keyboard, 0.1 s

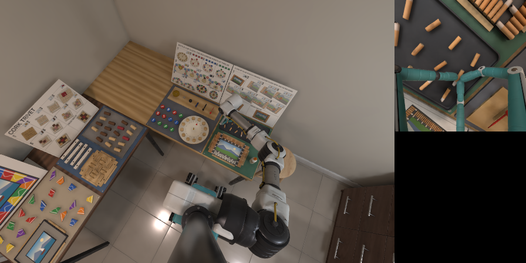R 211 1194 534, 0 100 0, -94 0 34, 4, tips 0 -12 168, 6 4 168, -6 4 168. Camera 1178, 0 93 36, 100 0 0

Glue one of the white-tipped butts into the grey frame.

> r4 x4
